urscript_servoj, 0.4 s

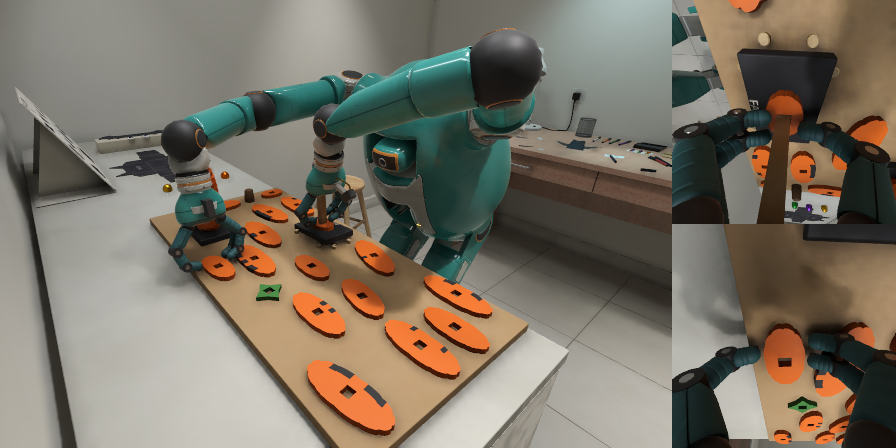R joints 112 25 -70 44 94 -82 -143, 648 20 820, -1 22 -98, -100 -8 -1, 46, tips 0 -32 130, 12 31 131, -12 31 131. L joints 130 59 -101 121 -74 54 80, 402 36 846, -8 -26 -96, 100 -3 -7, 25, tips 0 22 129, 12 -20 130, -12 -20 131. Torso joints 376. Base. Camera 853 632 1206, -57 -69 -44, -77 63 1
servoj([1.9501, 0.4308, -1.2245, 0.7606, 1.6412, -1.4236, -2.4937]) # right
rq_move(161) # right
set_thumb([0.000, -0.032, 0.130]) # right
set_index([0.012, 0.031, 0.131]) # right
set_middle([-0.012, 0.031, 0.131]) # right
servoj([2.2633, 1.0310, -1.7549, 2.1067, -1.2864, 0.9457, 1.4041]) # left
rq_move(204) # left
set_thumb([0.000, 0.022, 0.129]) # left
set_index([0.012, -0.020, 0.130]) # left
set_middle([-0.012, -0.020, 0.131]) # left
set_torso([0.376])
set_base([0.000, 0.000, 0.0000])

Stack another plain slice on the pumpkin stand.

servoj([1.9502, 0.4298, -1.2238, 0.7557, 1.6420, -1.4239, -2.4978]) # right
rq_move(162) # right
servoj([2.2485, 1.0202, -1.7655, 2.1034, -1.3113, 0.9329, 1.4136]) # left
rq_move(203) # left
set_thumb([0.000, 0.022, 0.130]) # left
set_index([0.012, -0.020, 0.131]) # left
set_middle([-0.012, -0.021, 0.131]) # left
set_base([0.000, 0.000, -0.0001])
